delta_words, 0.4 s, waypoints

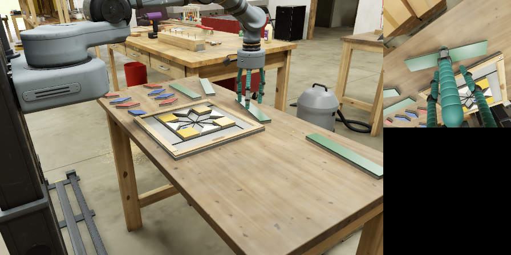R 205 409 1075, 0 100 0, 68 0 -73, 74. Base. Camera 451, -2 43 90, 100 4 0

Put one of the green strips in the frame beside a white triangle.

R right 3 down 15 away 1 tipaway 0
